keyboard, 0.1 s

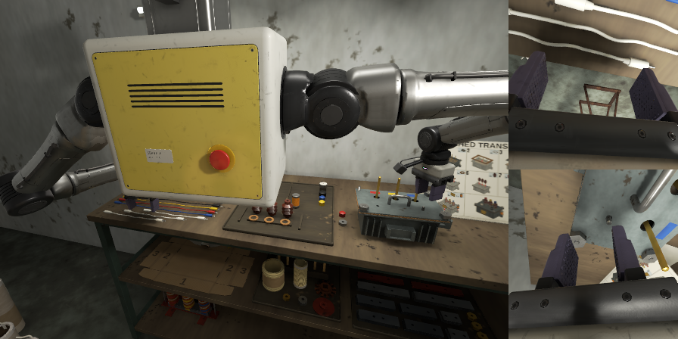R 522 387 697, 7 100 0, -23 2 97, 41. L -463 513 886, 0 100 0, 98 0 -22, 94. Base. Camera 573, -1 38 92, 100 4 0

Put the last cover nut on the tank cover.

R> a15 f1 w8 k1 q11 l1
